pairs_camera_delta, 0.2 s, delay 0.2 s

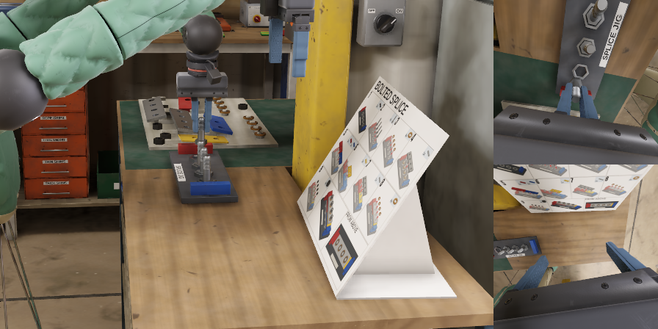R 65 -168 1351, -3 95 30, 28 30 -91, 110. L -103 -86 1865, -3 95 31, -99 1 -14, 15. Camera 581, 3 -95 -30

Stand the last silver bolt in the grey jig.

R: position x=+0 y=+0 z=+1 | L: position x=-4 y=+17 z=-14 rotation rx=-0.4 ry=+0.4 rz=+0.2 grip=-15
